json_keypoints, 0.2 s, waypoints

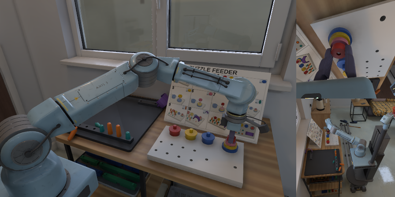R 481 -498 78, 0 0 -100, -100 2 0, 27. Base. Camera -156 -473 532, 81 39 -44, 42 -91 -3
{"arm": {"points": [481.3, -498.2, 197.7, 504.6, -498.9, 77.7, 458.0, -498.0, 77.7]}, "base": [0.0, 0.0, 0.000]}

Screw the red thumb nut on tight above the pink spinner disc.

{"arm": {"points": [480.4, -500.4, 196.7, 509.9, -501.1, 76.7, 451.1, -499.9, 76.7]}, "base": [0.0, -0.1, 0.000]}
